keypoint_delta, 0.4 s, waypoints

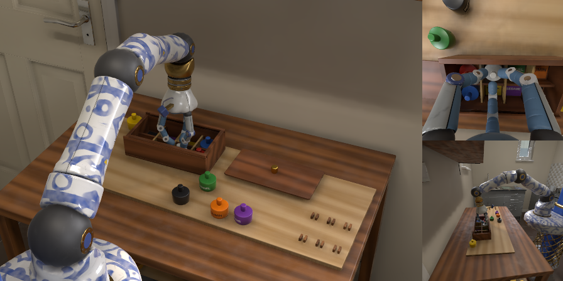R -105 973 1314, -5 98 -21, -59 14 79, 21, tips 0 -18 146, 16 10 147, -16 9 146. Base. Camera 1050, -1 60 80, 100 2 0

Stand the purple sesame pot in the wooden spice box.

R528464452494505511499502525t500500500i501499500m499500501 B500500500
